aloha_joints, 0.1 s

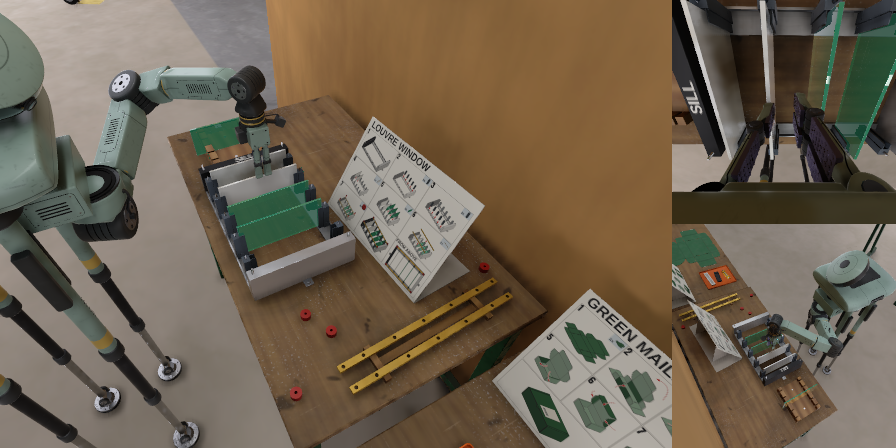R joints -68 110 68 113 62 101 -51, 625 41 160, 0 -1 -100, 0 -100 1, 24. Torso joints 607. Base. Camera 390 -849 871, 32 61 -72, 88 -47 0
[-1.187, 1.922, 1.189, 1.967, 1.087, 1.754, -0.895, 0.20, 0.607, 0.000, 0.000, 0.000]

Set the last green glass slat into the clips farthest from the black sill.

[-1.283, 1.880, 1.182, 1.907, 1.134, 1.811, -0.738, 0.20, 0.607, 0.000, 0.000, 0.000]
